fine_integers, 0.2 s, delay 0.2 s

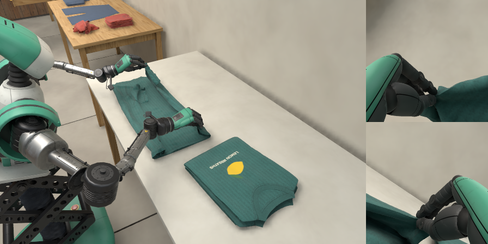R 675 -231 81, 72 -1 -70, 70 -1 72, 0, tips 16 38 125, 23 50 126, 7 48 126, -13 47 121, -27 49 109. L 629 246 158, 94 1 -35, -33 32 -89, 0, tips 15 -42 125, 22 -54 127, 2 -48 124, -12 -47 121, -28 -49 109. Base. Camera 202 -1044 793, 36 72 -60, 88 -47 -4
67454,-23125,8129,17568,17425,7346,0,1648,3845,12493,2250,5027,12569,681,4827,12559,-1271,4681,12118,-2719,4929,10901,62877,24632,15786,-11759,16395,-8081,0,1472,-4196,12464,2211,-5364,12665,216,-4786,12426,-1216,-4660,12140,-2778,-4934,10916,0,0,0

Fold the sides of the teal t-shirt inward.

66304,-23085,7132,17611,17488,7295,0,1974,7563,10578,1804,2796,11485,488,3733,11928,-1268,4667,12110,-2705,4974,10900,59990,24735,13264,-12171,17051,-7773,0,1979,-7803,10485,1853,-2896,11514,450,-4014,11996,-1218,-4672,12147,-2779,-4984,10911,-26,1,0
